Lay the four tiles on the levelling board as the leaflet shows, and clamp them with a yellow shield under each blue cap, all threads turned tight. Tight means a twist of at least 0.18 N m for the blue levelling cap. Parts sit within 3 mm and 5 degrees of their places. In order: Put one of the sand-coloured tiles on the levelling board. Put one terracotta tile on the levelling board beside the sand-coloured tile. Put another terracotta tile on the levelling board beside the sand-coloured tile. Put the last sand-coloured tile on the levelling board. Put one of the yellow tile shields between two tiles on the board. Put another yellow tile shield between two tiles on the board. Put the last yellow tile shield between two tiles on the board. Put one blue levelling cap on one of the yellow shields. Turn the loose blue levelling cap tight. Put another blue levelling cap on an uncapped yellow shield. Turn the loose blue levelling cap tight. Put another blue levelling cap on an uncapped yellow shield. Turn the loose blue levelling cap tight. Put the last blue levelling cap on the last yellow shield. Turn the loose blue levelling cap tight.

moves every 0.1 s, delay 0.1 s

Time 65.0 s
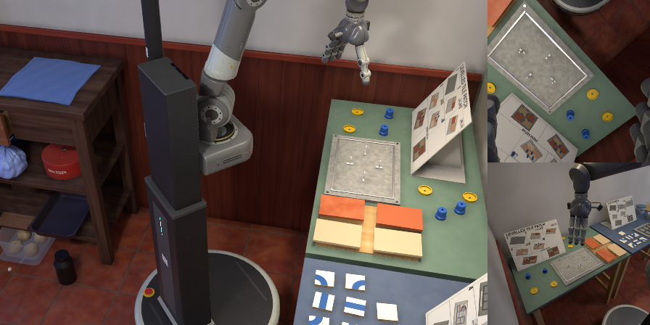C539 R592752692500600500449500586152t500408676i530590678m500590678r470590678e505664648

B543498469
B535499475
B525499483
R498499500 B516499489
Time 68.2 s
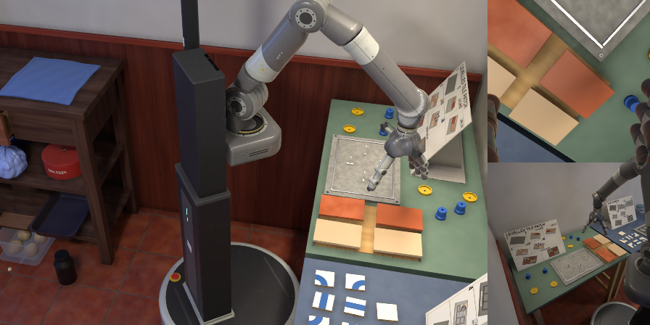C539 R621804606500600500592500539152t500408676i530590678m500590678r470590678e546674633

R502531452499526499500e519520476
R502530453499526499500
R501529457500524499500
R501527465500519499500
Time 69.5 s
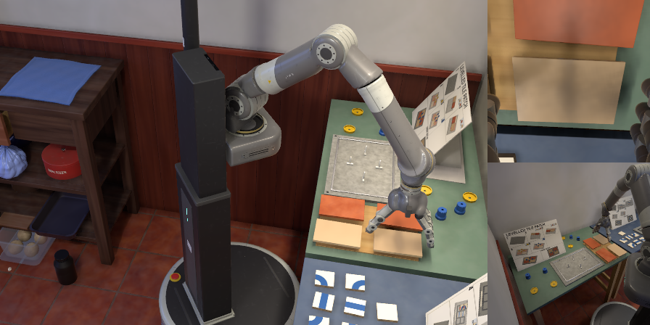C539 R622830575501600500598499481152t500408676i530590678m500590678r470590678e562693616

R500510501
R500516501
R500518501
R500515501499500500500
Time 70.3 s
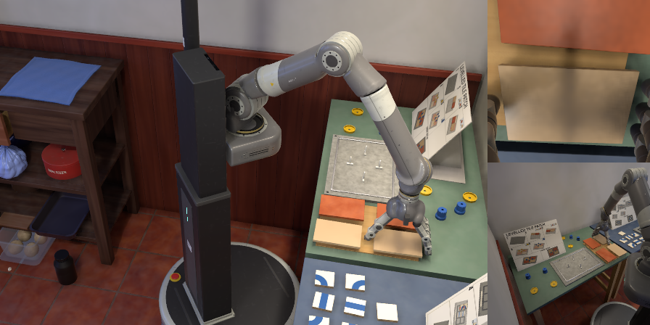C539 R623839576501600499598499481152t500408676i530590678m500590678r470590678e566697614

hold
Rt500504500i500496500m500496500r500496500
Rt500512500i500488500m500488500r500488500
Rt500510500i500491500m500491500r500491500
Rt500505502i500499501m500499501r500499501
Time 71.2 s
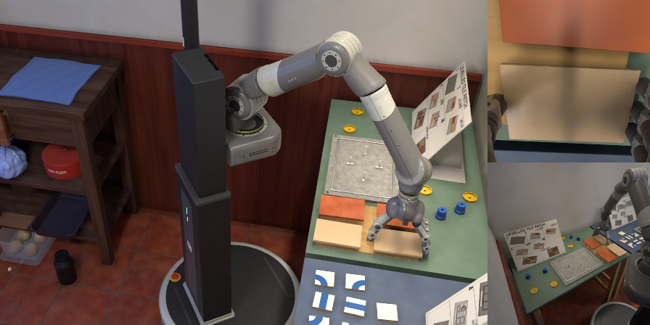C539 R622838576501600499598499481143t500417678i530583680m500583680r470583680e566697614

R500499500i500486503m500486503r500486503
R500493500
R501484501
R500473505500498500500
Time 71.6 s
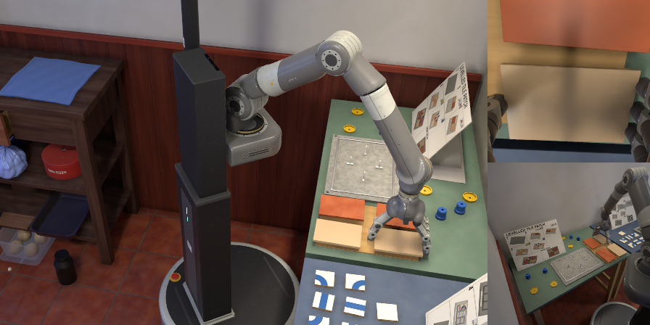C539 R623837576501600499598499481142t500417678i530582680m500583679r470583679e566697614

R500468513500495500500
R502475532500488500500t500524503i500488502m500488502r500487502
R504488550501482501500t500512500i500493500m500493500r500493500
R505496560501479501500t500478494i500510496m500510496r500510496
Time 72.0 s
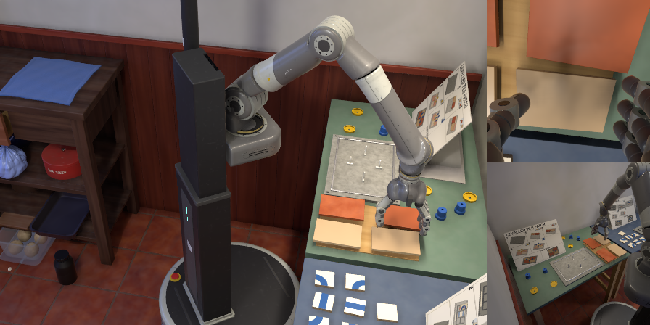C539 R623825586502600499600498495102t500443682i530569682m500569682r470568682e560689620

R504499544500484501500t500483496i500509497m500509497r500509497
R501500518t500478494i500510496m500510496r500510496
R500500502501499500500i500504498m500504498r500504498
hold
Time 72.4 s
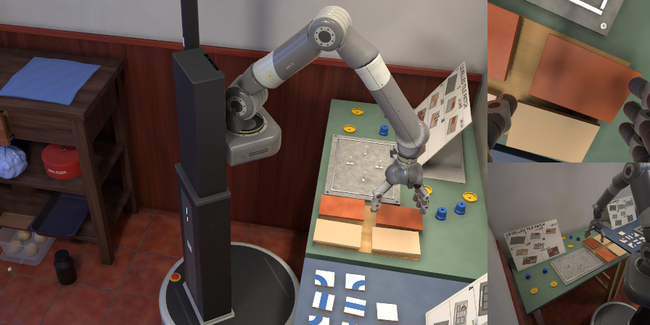C539 R624825601501600499599500513128t500425677i530576679m500577679r470576679e560685627

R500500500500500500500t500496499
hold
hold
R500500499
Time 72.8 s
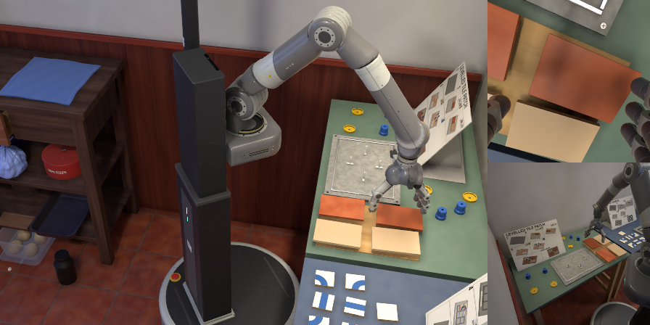C539 R624825601501600500599499513135t500420676i530578678m500578678r470578678e560685627

R499500497500501500500t500494500i500507500m500507500r500507500 B500500500
R499502491500503500500t500491501i500513500m500513500r500513500
R498504481500507500500
R496505470500511500500
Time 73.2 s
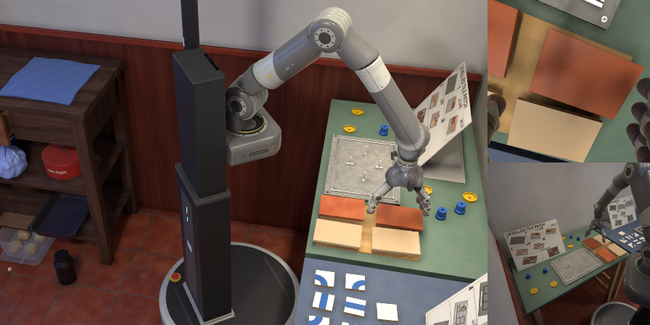C539 R624826598501600500600499510152t500413676i530588678m500588678r470588678e560686626

R494506465500512500500t500496499
R494507464500513499500t500497499
R495506467500512499500
R497505475500509500500
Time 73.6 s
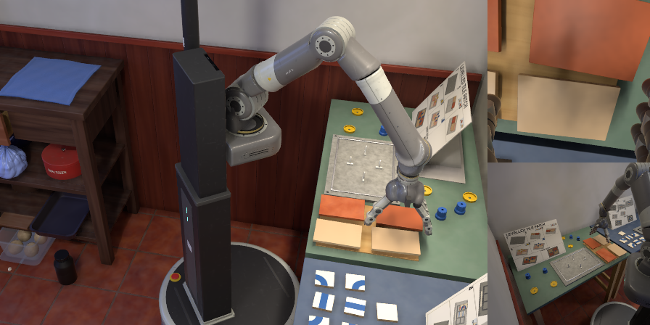C539 R622828582501600500600499490152t500408676i530591678m500591678r470591678e561689620

R498503485500505500500
R499501494
hold
hold
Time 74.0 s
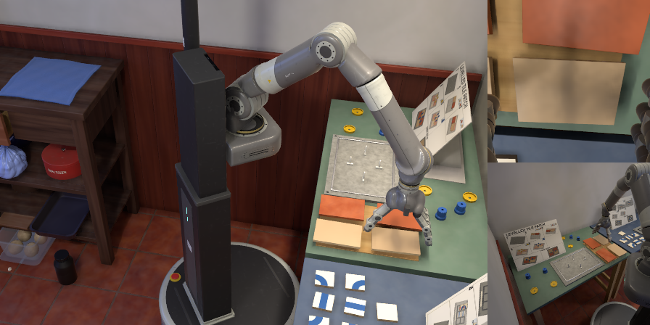C539 R621830577501600500599499484152t500407675i530591678m500591678r470591678e562692617

hold
R500505500
R500511501499500500500
R500516501
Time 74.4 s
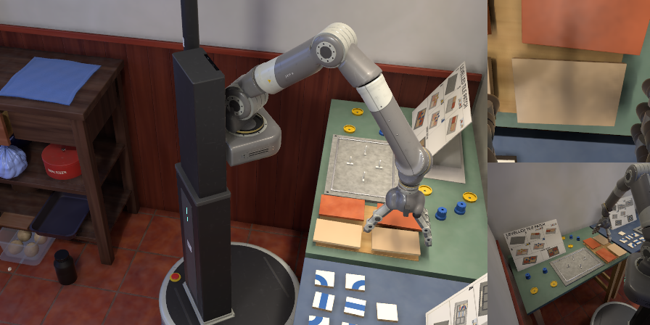C539 R621831577501600500599499484152t500407675i530591678m500591678r470591678e562692617

R500518501
R500515500
R500510500
R500505500
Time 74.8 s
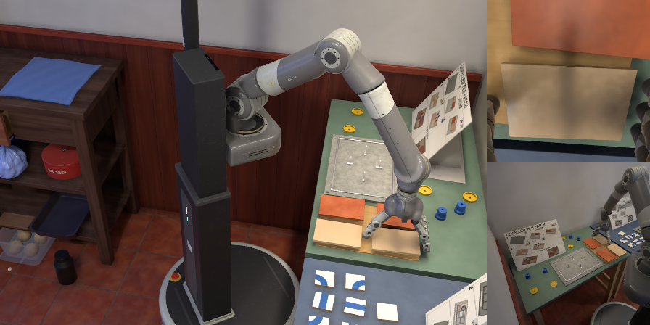C539 R621838577501600499599499484152t500407675i530591678m500591678r470591678e565696615

hold
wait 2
Rt500509500i500491500m500491500r500491500
Rt500512500i500488500m500488500r500488500
Rt500509500i500492500m500492500r500492500
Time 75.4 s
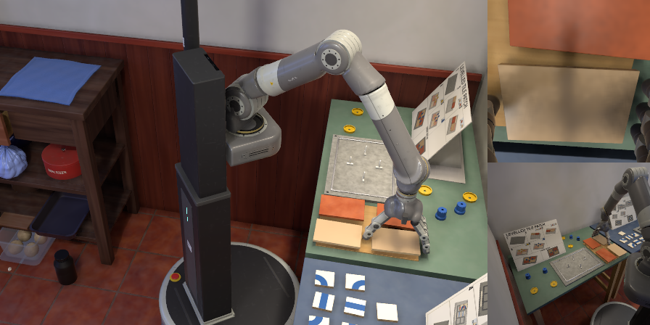C539 R621839577501600499599499484152t500409676i530589678m500589678r470588678e566696615

Rt500505502i500501501m500501501r500500501
Rt500516506i500496503m500496503r500495503
Rt500528507i500488504m500488504r500488504
Rt500528506i500486504m500486504r500486504
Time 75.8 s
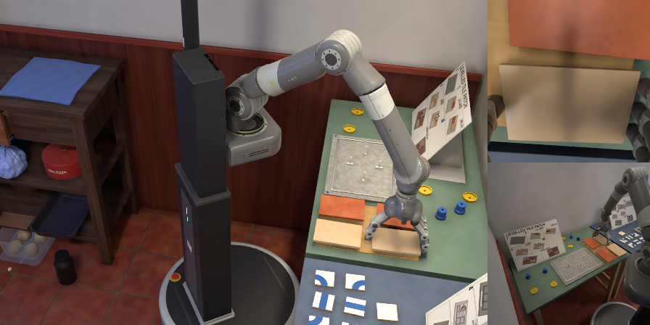C539 R621839577501600499599499484145t500416676i530584679m500584679r470583679e566696615

Rt500529504i500484503m500485503r500484503
R501496500m500485503
R500489500i500485503
R500479503500499500500
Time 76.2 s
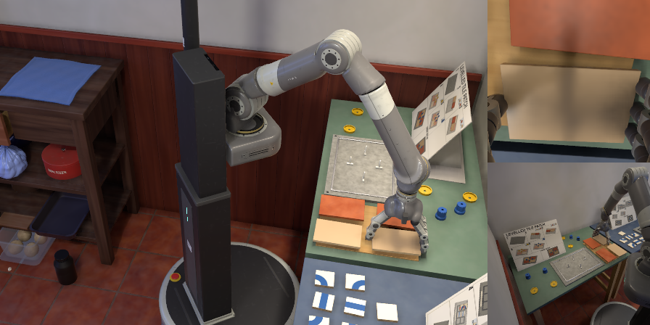C539 R621838577501600499599499484142t500417677i530582679m500582679r470582679e565696615

R500470507500498500500
R502470521500493500500
R503479541500485500500
R505490555500480500500
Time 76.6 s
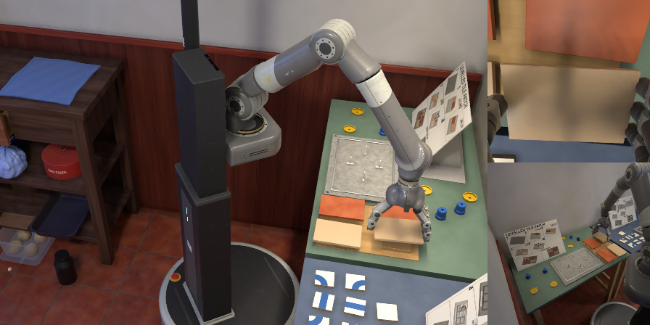C539 R622827581501600499599499489142t500417677i530582679m500582679r470582679e561689620

R505496560500478501500
R505499561501478501500
R505499561501478500500
R505499561500478500500
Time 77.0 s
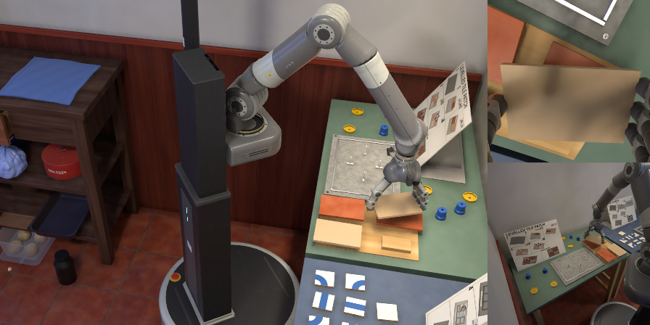C539 R624825607501600500598499522142t500417677i530582679m500582679r470582679e559684630

R506499562500478500500
R506499561501478501500
R505499561501478500500
R505499561501478500500
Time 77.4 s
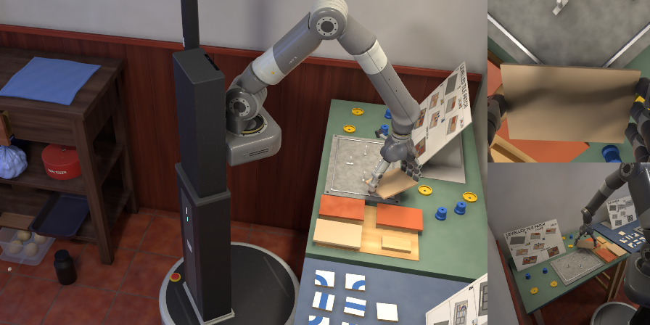C539 R626825634501600500584499554142t500417677i530582679m500582679r470582679e560682639

R505499561501478500500
R506499561501478500500
R505499561501478499500
R505499561501478499500
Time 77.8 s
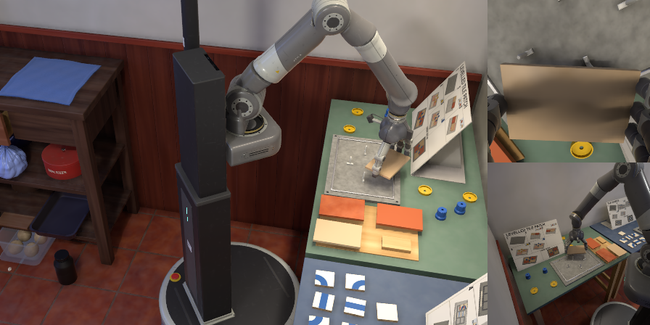C539 R628825662501600501561499579142t500417677i530582679m500582679r470582679e562682648

R505499559501478500500
R505500553501481500500
R504502545501484499500
R502505532501488499500t500528504r500484504
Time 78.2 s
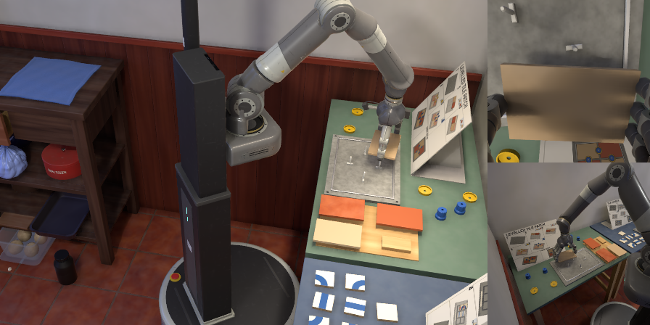C539 R630825688500600502532498595142t500417677i530582679m500582679r470582679e567686657

R501509517501494499500
R501509506500498499500
hold
hold
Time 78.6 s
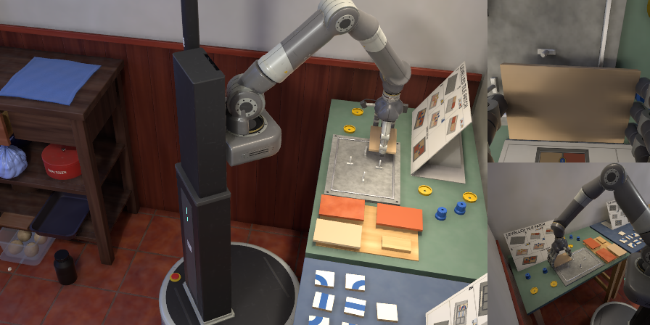C539 R631829697501600502520497598142t500417677i530582679m500582679r470582679e570689661

hold
hold
R500503500
R499508500500500501500
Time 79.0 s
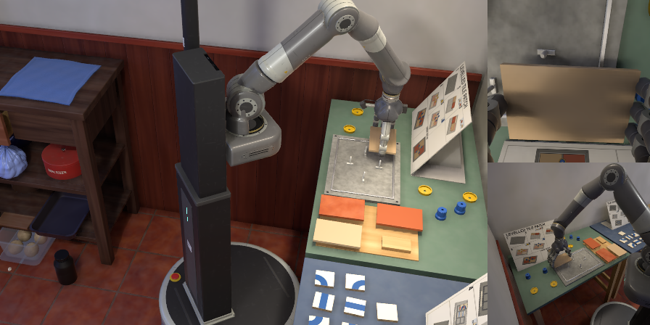C539 R631829697501600502520497598142t500417677i530582679m500582679r470582679e570689661

R498512499
R498514499
R498514500
R499512501
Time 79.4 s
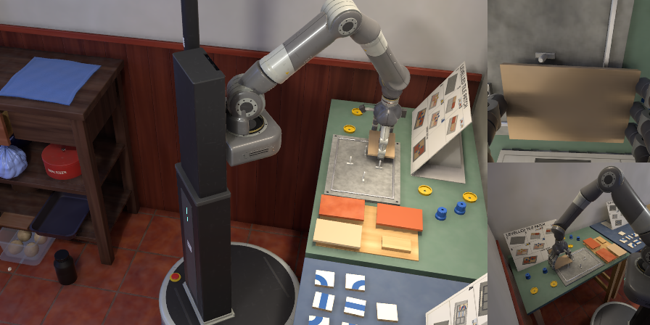C539 R630834697500600502520498598142t500417677i530582679m500582679r470582679e573692661

R499510500
R500507500
R500502500
hold
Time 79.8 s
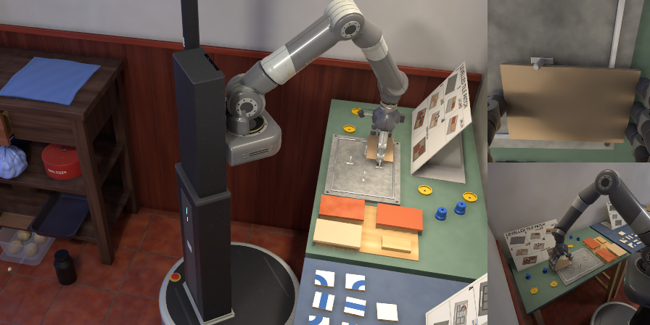C539 R630839697500600502520498598142t500417677i530582679m500582679r470582679e575695662

hold
hold
R500500500t500514503i500493502m500493502r500492502
Rt500499500i500500501m500500501r500500501
Rt500499500i500502500m500502500r500502500
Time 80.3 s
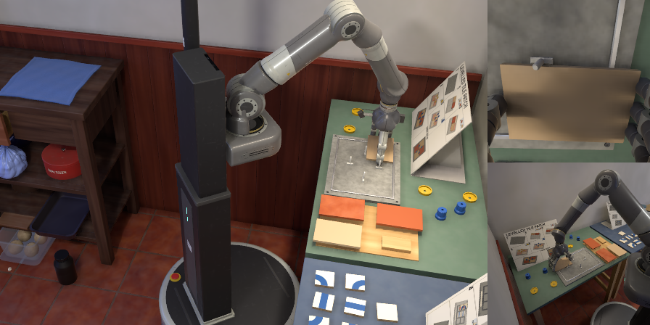C539 R630839697500600502520498598143t500417677i530582679m500582679r470582679e575695662

Rt500498500i500503500m500503500r500503500
Rt500498500i500503500m500503500
Ri500502500m500502500
Ri500499500m500499500
Rr500499500
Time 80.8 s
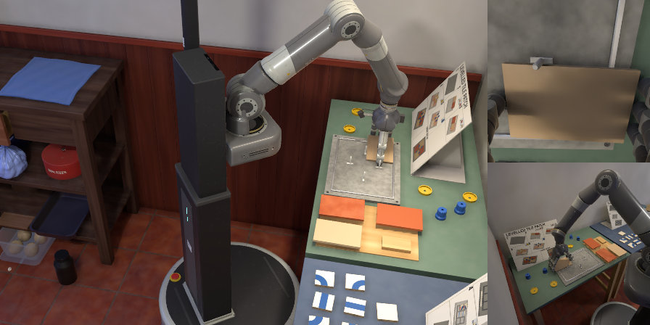C539 R630839697500600502520498598151t500413676i530587679m500587679r470586679e575695662

R500498500498500501500
R500494502493500502500
R501491504489500502500
R501489504487500502500t500498500r500501500
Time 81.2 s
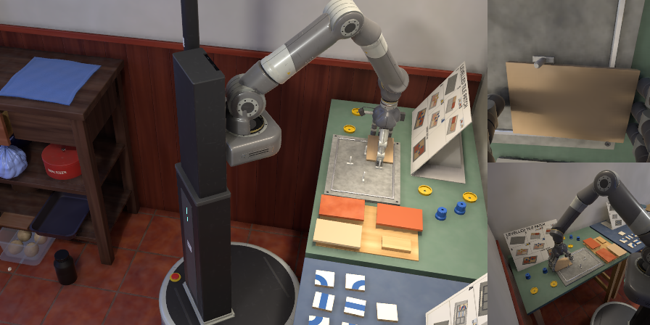C539 R630837697498600496520504598149t500413676i530585679m500585679r470585679e575695665

R501490503488500502500i500502500m500502500r500502500
R501493503491500502500i500502499m500502499
R500495501493500502500t500499499i500502499m500502499r500501499
R500496498494500501500r500501499
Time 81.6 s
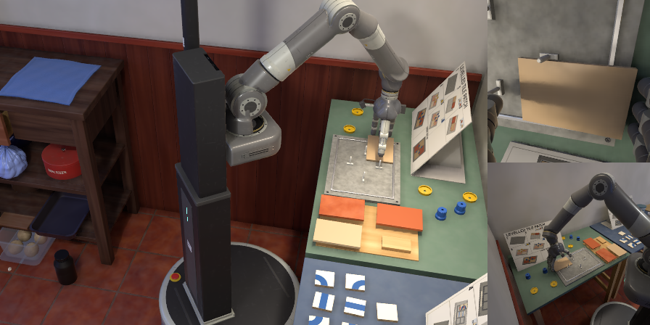C539 R630833698496598480520520596152t500411676i530587679m500587679r470587679e573696676

R499497494t500499500
R497499489t500499500i500501500m500501500e500498494
R497500486499500500500e500497491
R497500486e499497493
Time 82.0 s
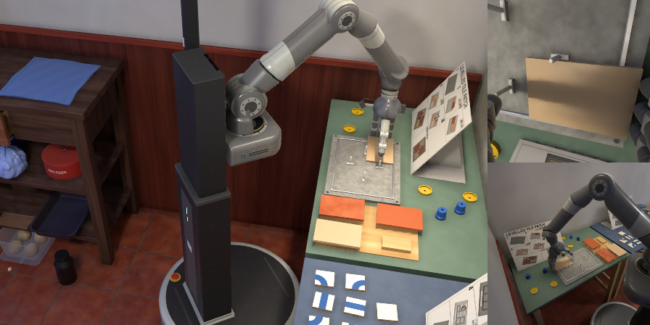C539 R630833695495597476520524595152t500410676i530589678m500589678r470589678e573696677

R497500489r500499501e499497495
R498500491e499497496
R499500492i500498500m500498500e499498497
R499500494e499499498
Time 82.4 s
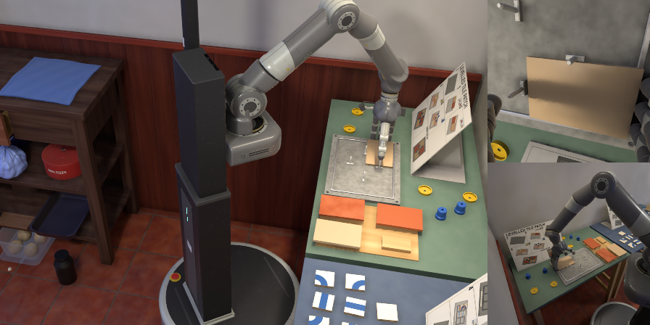C539 R629833690495597476520525595152t500410676i530589678m500589678r470589678e572694674

R499500496e500499499
hold
Ri500501500m500501500
hold
hold
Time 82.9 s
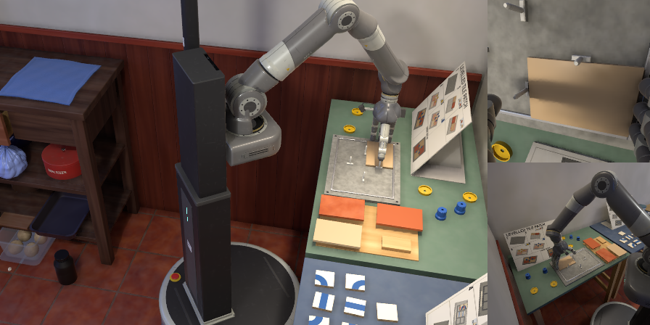C539 R628833689495597476520525595152t500410676i530588678m500588678r470588678e572694673

R500492501t500498500i500502500m500502500r500503499
R501485500500501500500i500502500m500502500
R501482491501506499500r500502500
R500483478501512497500
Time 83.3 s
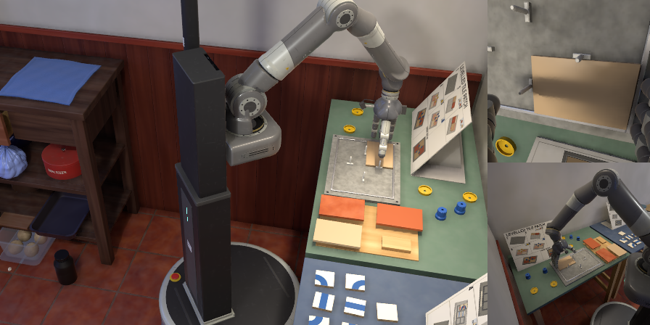C539 R629828689495597476522524595152t500408676i530590678m500590678r470590678e571692673

R500489463502519495500
R500496453503524494500
R500499447503527494500
R500500445504528494500
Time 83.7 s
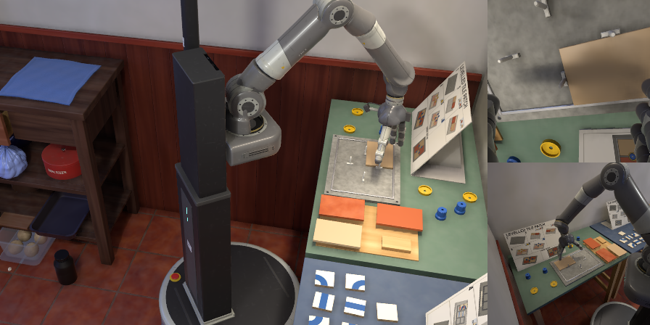C539 R629824671496598481552518584152t500407676i530590678m500590678r470591678e566686665

R500499445504528494500
R500499445503528495500
R500500444504529495500
R500500445504529496500
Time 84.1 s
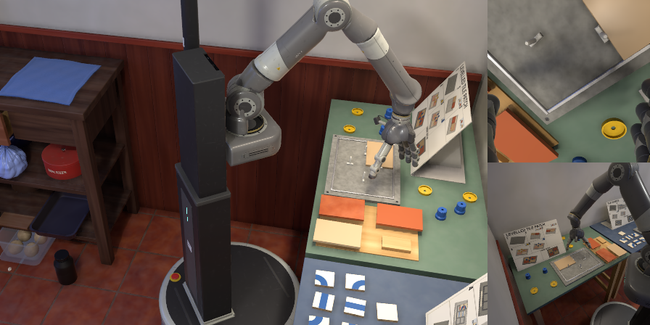C539 R629824647498599488584508554152t500407676i530590678m500590678r470591678e564683654

R500500444504528496500
R500500445504528496500
R500500447504528497500
R500500449504526498500
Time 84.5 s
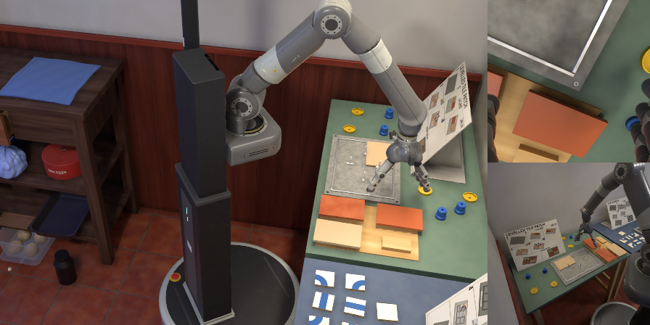C539 R629824622500600495599501512152t500407676i530590678m500590678r470591678e563684643

R501503456503522498500
R500507465503518499500
R500511480502511500500
R500513493
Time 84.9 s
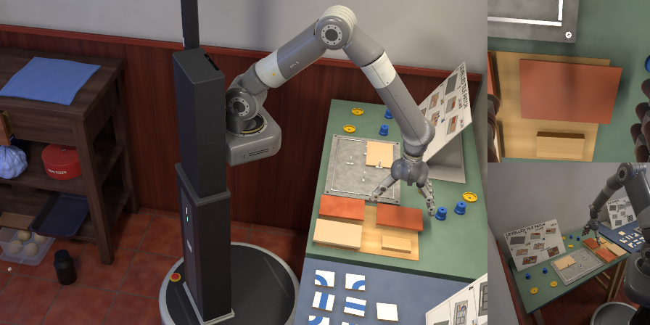C539 R630827604501600500598499480152t500407676i530590678m500590678r470591678e565687633

R500508499499500499500
hold
hold
R500500501500500500500
